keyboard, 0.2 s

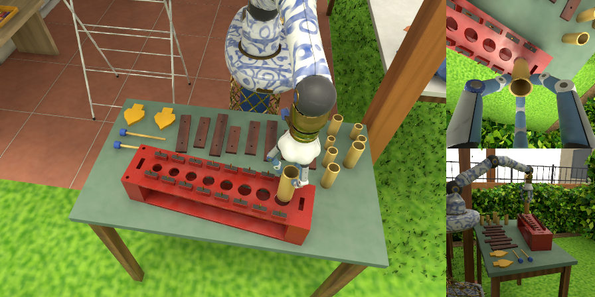R 167 646 424, 0 100 1, 96 0 -28, 37, tips 0 -26 146, 23 13 146, -23 13 146. Base. Camera 901, 0 79 61, 100 0 0

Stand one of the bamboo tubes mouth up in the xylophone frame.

> a1 f9 s1 x15
